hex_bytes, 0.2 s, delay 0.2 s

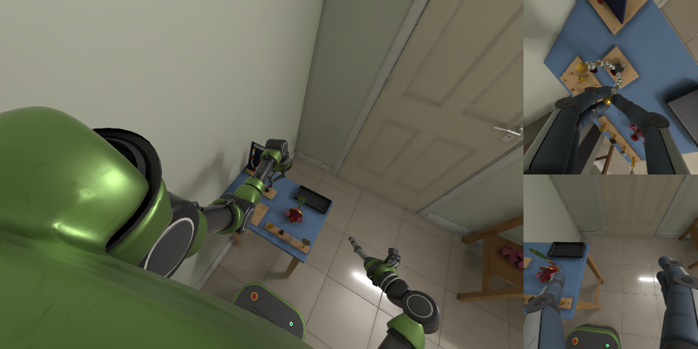R 392 749 191, 31 64 70, 91 0 -41, 126, tips 0 -75 146, 12 74 147, -12 74 147. L 57 871 562, -31 95 -6, 93 31 18, 1, tips 0 10 145, 12 -8 147, -12 -8 147. Base. Head 32 56. Camera 1024, 0 83 56, 100 0 0

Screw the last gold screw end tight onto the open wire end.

8008008008008008000008008008008008008008008008007E67F7801813995CD6FFF800800800800800800800800800800800800800800
